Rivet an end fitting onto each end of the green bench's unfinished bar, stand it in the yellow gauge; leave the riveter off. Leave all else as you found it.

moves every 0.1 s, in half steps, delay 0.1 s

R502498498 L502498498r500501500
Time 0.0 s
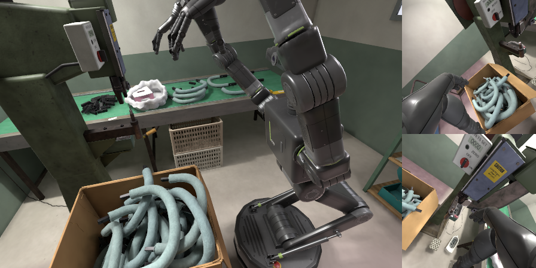C535 R462545478500600500401500490096t515488623i521606624m504606625r487607622l472604602e526561496 L497528374500600500599500511096t515512623i521394624m504394625r487393622l472396602e556542345

R503502507500502502500t500506501i500494501m500494500r500494500l500496502 L486520496500506498500t500494501i500506501m500506500r500506500l500504502
R501510520501504504500t500511501i500489501m500488500r500488500l500491504e507510531 L458554494501518492500t500489501i500511501m500512500r500512500l500509504
R499516532501506506500t500511501i500488501m500488500r500488500e511514544 L439580489502524490500t500488501i500512501m500512500r500512500
R499518532501506504500t500512500i500488500m500488500r500488500 L433586488502526490500t500487500i500512500m500512500r500512500
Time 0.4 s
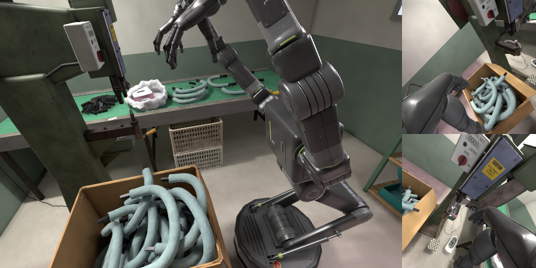C535 R462547482498600501400498492082t515498624i521595626m504596625r488596622l472597606e528563501 L490537373504600500600496501082t515502624i521405626m504404625r488404622l472403606e550546338

R501516533501506506500t500512500i500489500m500488500r500488500l501495503 L440584485505526493500t500488500i500511500m500512500r500512500l501505503
R503516535501506506500t500512500i500489500m500488500r500488500l501490503 L445584479509526495500t500488500i500511500m500512500r500512500l501510503
R503516535501506506500t500502500i500499500m500497500r500494500l500490503 L450584470512522502500t500499500i500501500m500503500r500505500l501510503e469558422
R501516533501506506500t501514499i500494499m500497499r500495500l500491501 L451584460513518506500t500486499i500506500m500502500r500504500l500509501e480562418
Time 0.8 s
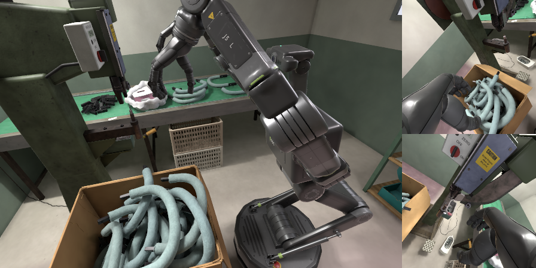C535 R461552490494600501400494496058t515510624i521583626m504583625r488582622l473587609e529567509 L478555370508600503598493482057t515489624i521417626m504417625r488418622l473413609e541557324

R499516532503506507500t500501500i500497500m500497500l500497500 L455584449517514509500t500499500i500503500m500503500l500503500e489568411
R499516532501506504500t500503500i500495500m500495500r500496500l500496500 L461580439519510511500t500497500i500505500m500505500r500504500l500504500
R501516535501506504500t500501500m500499500r500498500 L468574430518504513500t500499500m500501500
R501516535501506506500t501520497i500490499m500497500 L476570421518498517500t501480497i500510499m500504499
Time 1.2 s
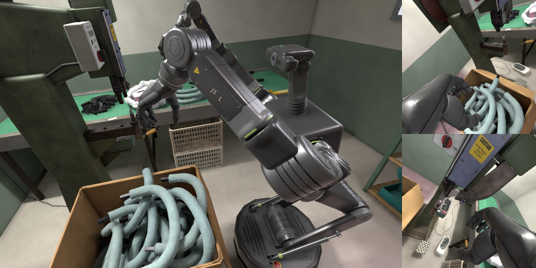C535 R460556497490599503400490501049t515515624i521579625m504580625r488579622l472581609e531572515 L468572359501599514597502475050t515485624i521421626m504420625r488421622l473419609e541572306

R501518535501506506500t500501500i500499500m500498500 L485566415515492519500t500499500i500501500m500502500
R501518535501506506500 L492562410513488518500
R501516535501506506500 L498556407512484516500i500496500e557562430
R501518535501506506500 L505554404510480516500e567558435
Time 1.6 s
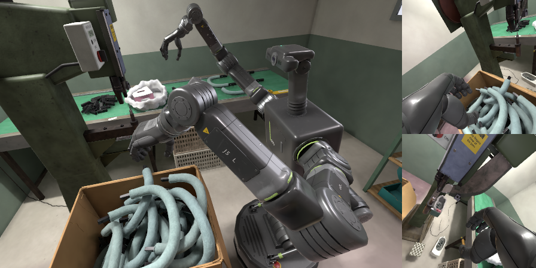C535 R460560504486599504401486505045t515517624i521577625m504578625r488578622l472581609e533577521 L465586341487596524597517483045t515483624i521423626m504422625r488421622l473419609e550587289

R501518535503506505500 L513548405505478517500e569552444
R500516536503508505500 L519546406503476517500e572552450
R500516536501508506500 L527542405500474514500e575544459
R499520534501506506500 L531542404498472514500
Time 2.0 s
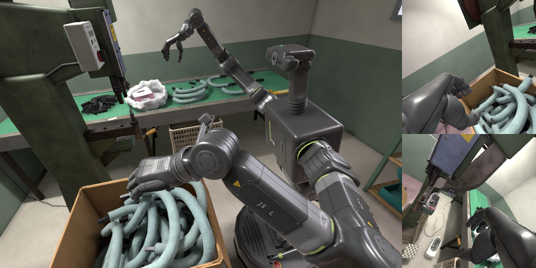C535 R459564513482598507402481510047t515516624i521577625m504578625r488578622l472581609e536581526 L468597319471593522596529503047t515484624i521422625m504422625r488422622l473419609e565597279

R498518536501506506500 L537536405496472514500
R498516536501506506500 L544532410494472513500
R498518536501506506500 L552528411492470513500
R500520536501506504500 L558524412490468513500
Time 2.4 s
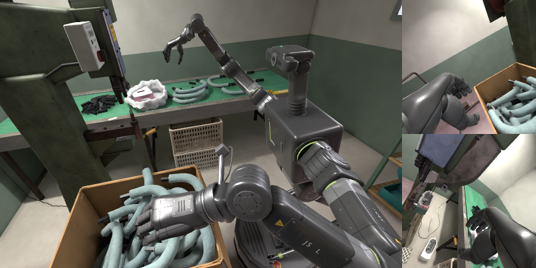C535 R458568519479597508403478514047t515516624i521577625m504578625r488578622l472581609e539586530 L476603302459591513591538519047t515484624i521422625m504422625r488422622l473419609e582606273

R501518535501506506500 L561518418486468510500
R498518536501506506500 L565514421484468510500
R498518536501506506500 L570508428482470509500
R498518536501506504500 L575502433480470509500
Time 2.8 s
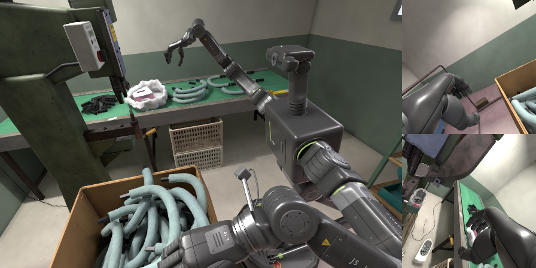C535 R458572526475596510405474517047t515516624i521577625m504578625r488578622l472581609e541590534 L488606284452587493581548533047t515484624i521422625m504422625r488422622l473419609e597614272

R500518536501506506500 L576498439481470507500
R500518536501506506500 L576498439479468507500
R500512528501506504500 L556498454483476505500
L528498478
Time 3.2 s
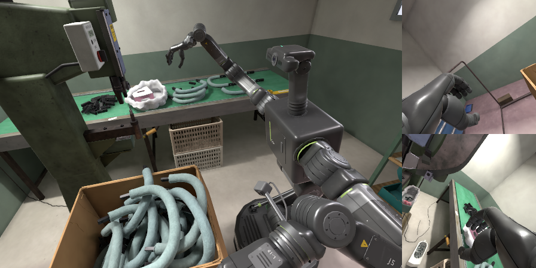C535 R458575534472595512407470521047t515516624i521577625m504578625r488578622l472581609e544594536 L503606271450582471570557542047t515484624i521422625m504422625r488422622l473419609e609619275

hold
R498500498
hold
hold
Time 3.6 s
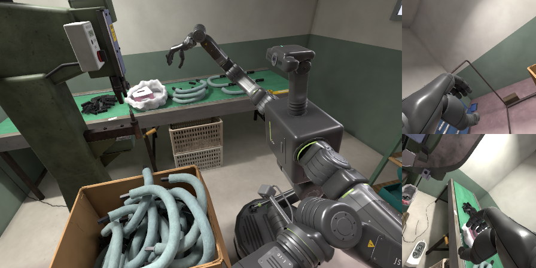C535 R457576534472595512407470522047t515516624i521577625m504578625r488578622l472581609e544594536 L503606271451582470570558542047t515484624i521422625m504422625r488422622l473419609e610620275

R500498498498500502500
R497500493493498503500
R490502486489498504500
R485504479483500507500
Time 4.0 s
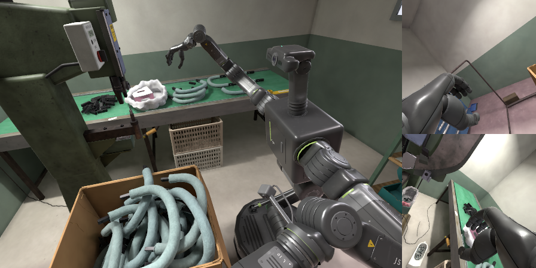C535 R456576532471595508407470522047t515516624i521577625m504578625r488578622l472581609e544595536 L503606271451582470570558542047t515484624i521422625m504422625r488422622l473419609e610620275

R480502471476498510500
R479504464468498511500
R476502456462498512500
R475502450454498511500e505512505
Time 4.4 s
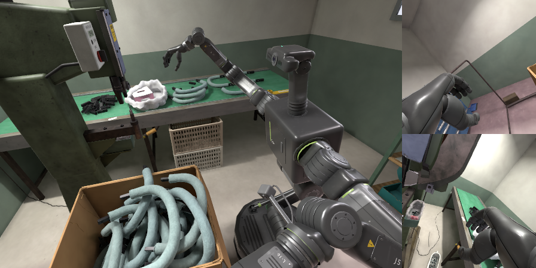C535 R451577524463592488410468528047t515516624i521577625m504578625r488578622l472581609e544597537 L503606271451582470570558542047t515484624i521422625m504422625r488422622l473419609e610620275

R474498445446498512500e503510505 Le496502499
R475496441438498511500e501512504
R475492438430498509500
R479484438422498506500
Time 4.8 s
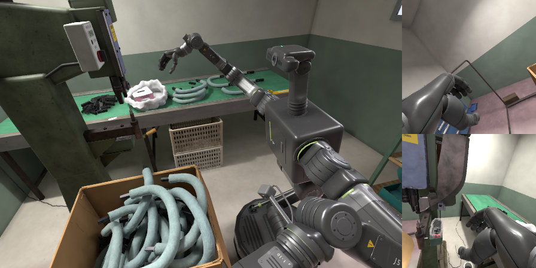C535 R446576510457575450411476539047t515516624i521577625m504578625r488578622l472581609e544600538 L503606271451582470570558542047t515484624i521422625m504422625r488422622l473419609e610620275

R483478443417500503500
R486470449409500500500
R488464458402498495500
R491460468394498490500
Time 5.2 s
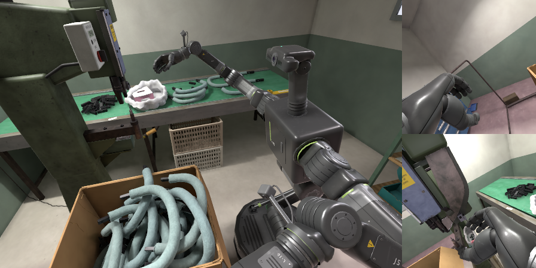C535 R442567497458523412411509545047t515516624i521577625m504578625r488578622l472581609e544604539 L503606271451582471570558542047t515484624i521422625m504422625r488422622l473419609e610620275

R493458483389498485500
R494458499386496480500
R491458517380494476500
R489464535377494471500
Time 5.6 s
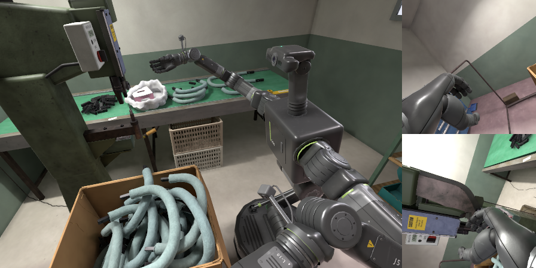C535 R440556498458456421415550517047t515516624i521577625m504578625r488578622l472581609e545609540 L503606271451582471570558542047t515484624i521422625m504422625r488422622l473419609e610620275

R486474550375492469500
R486486567373490468500
R482500576371490468500
R481516586371490468500
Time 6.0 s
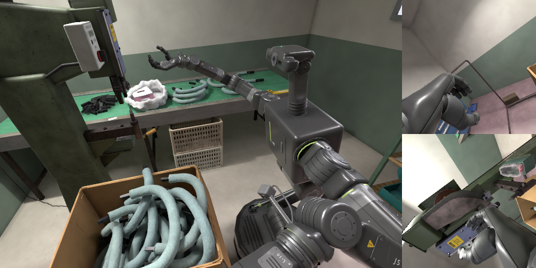C535 R436552512448419471427559465047t515516624i521577625m504578625r488578622l472581609e548613541 L503606271451582471570557542047t515484624i521422625m504422625r488422622l473419609e610620275

R480532590371490470500
R482548592371490472500
R482564590374492475500
R485578587376494477500
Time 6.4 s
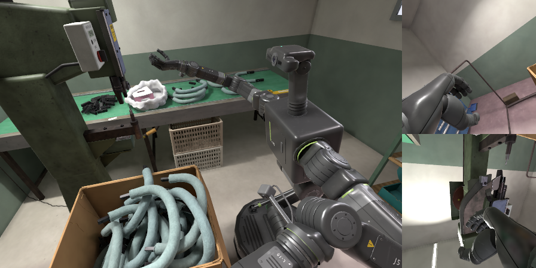C535 R432563534433437538439518422047t515516624i521577625m504578625r488578622l472581609e551616542 L503606271451582471570558542047t515484624i521422625m504422625r488422622l473419609e610620275

R490586577379498481500e514512504
R495594572381502484500
R502596563387506487500
R506602554393508488500
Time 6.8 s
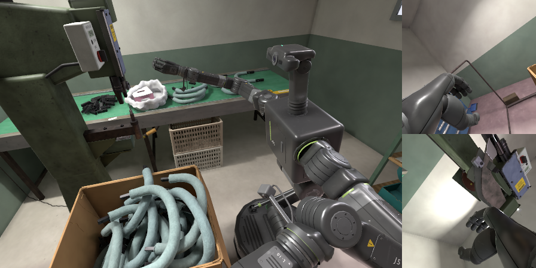C535 R431587552429501571437454437047t515516624i521577625m504578625r488578622l472581609e554618543 L503606271451582470570558542047t515484624i521422625m504422625r488422622l473419609e610620275

R509600544398512490500
R515596537406516494500
R518592529414518495500
R521584521422520494500
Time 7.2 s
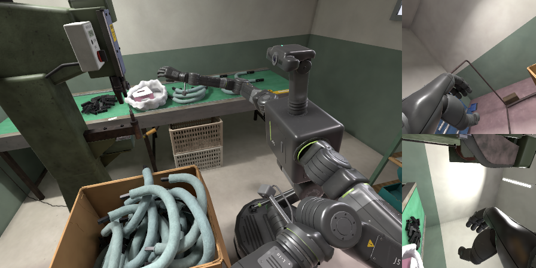C535 R434609559438549561430430484047t515516624i521577625m504578625r488578622l472581609e557619544 L503606271451582470570558542047t515484624i521422625m504422625r488422622l473419609e610620275

R522578516430522495500
R522570514438522495500
R523560510448520496500
R521550507456518497500
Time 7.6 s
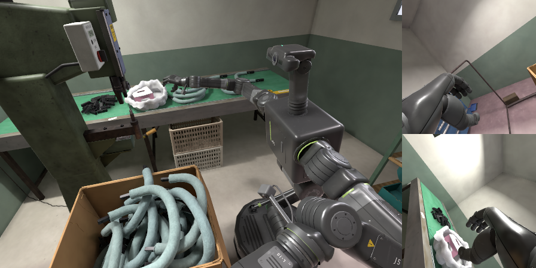C535 R439624561447573544429434525047t515516624i521577625m504578625r488578622l472581609e559619545 L503606271451582470570558542047t515484624i521422625m504422625r488422622l473419609e610620275

R519542505464518496500
R516534502470516497500
R512524500478512499500
R508516499486506498500
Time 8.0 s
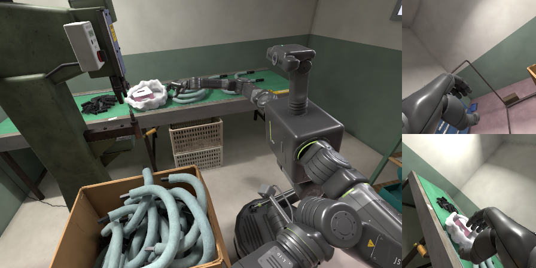C535 R442631561452581533432441544047t515516624i521577625m504578625r488578622l472581609e560619545 L503606271451582470570558542047t515484624i521422625m504422625r488422622l473419609e610620275

R504508501492504499500
hold
hold
R500498498
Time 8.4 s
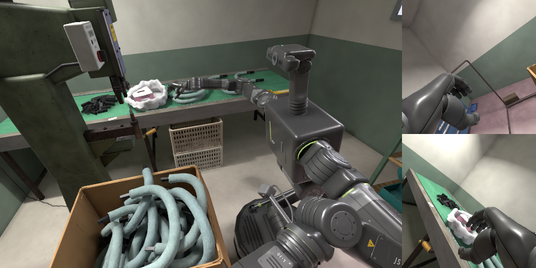C535 R442632561452582532432443546047t515516624i521577625m504578625r488578622l472581609e560619545 L503606271451582470570558542047t515484624i521422625m504422625r488422622l473419609e610620275

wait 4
R502496500
hold
hold
R500498498
hold
hold
B501498501
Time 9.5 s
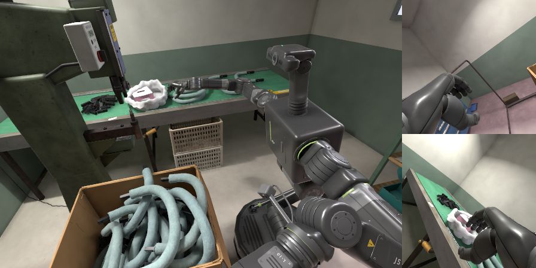C535 R442632561452582532432443546047t515516624i521577625m504578625r488578622l472581609e560619545 L503606271451582470570558542047t515484624i521422625m504422625r488422622l473419609e610620275

B504493502
B507487503
B510480504
B512475506
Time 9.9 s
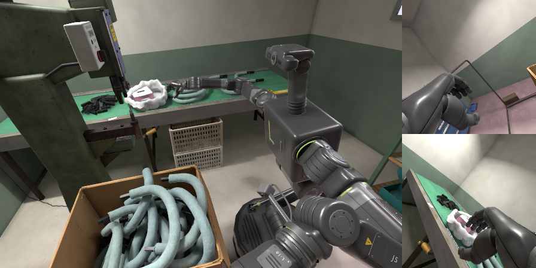C535 R438631564452582532432442545047t515516624i521577625m504578625r488578622l472581609e555619549 L502606274451582470570557543047t515484624i521422625m504422625r488422622l473419609e608620280

B516469508
B519464509
B521459510
B523455512
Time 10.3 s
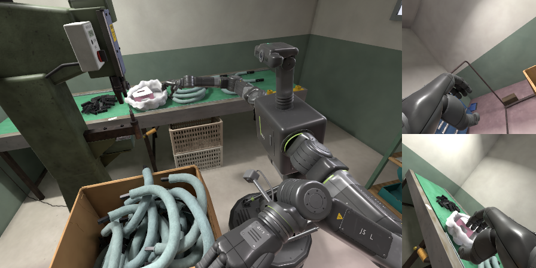C535 R425632574451582531431442544047t515516624i521577625m504578625r488578622l472581609e542619562 L496606286452582469569558544047t515484624i521422625m504422625r488422622l473419609e602620294

B525451513
B527447513
B529444514
B531441515
